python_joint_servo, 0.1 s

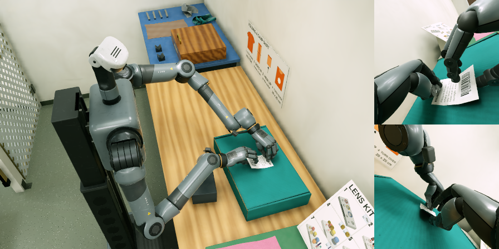R joints -1 25 -25 118 147 42 -126, 579 -102 118, 69 0 -73, 73 -1 69, 22, tips 17 27 123, 25 66 124, 6 66 124, -14 66 121. L joints 80 28 -108 70 57 7 41, 668 -103 100, 15 -35 -93, -49 79 -37, 0, tips 16 -46 121, 24 -52 125, 6 -50 124, -13 -51 121. Torso joints 697. Base. Camera 162 -934 1214, 12 72 -69, 97 -22 -6
right.servo_j([-0.012, 0.429, -0.440, 2.065, 2.565, 0.735, -2.192])
right.gripper.move(0.022)
right.move_thumb(0.017, 0.027, 0.123)
right.move_index(0.025, 0.066, 0.124)
right.move_middle(0.006, 0.066, 0.124)
right.move_ring(-0.014, 0.066, 0.121)
left.servo_j([1.390, 0.488, -1.877, 1.217, 0.994, 0.120, 0.717])
left.gripper.move(0.000)
left.move_thumb(0.016, -0.046, 0.121)
left.move_index(0.024, -0.052, 0.125)
left.move_middle(0.006, -0.050, 0.124)
left.move_ring(-0.013, -0.051, 0.121)
torso.move(0.697)
base.move(0.000, 0.000, 0.000)

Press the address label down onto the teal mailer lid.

right.servo_j([-0.022, 0.433, -0.442, 2.075, 2.562, 0.736, -2.189])
right.gripper.move(0.023)
left.servo_j([1.391, 0.471, -1.896, 1.197, 1.000, 0.133, 0.725])
left.move_thumb(0.021, -0.070, 0.109)
left.move_index(0.023, -0.034, 0.116)
left.move_middle(0.006, -0.043, 0.120)
left.move_ring(-0.013, -0.052, 0.121)
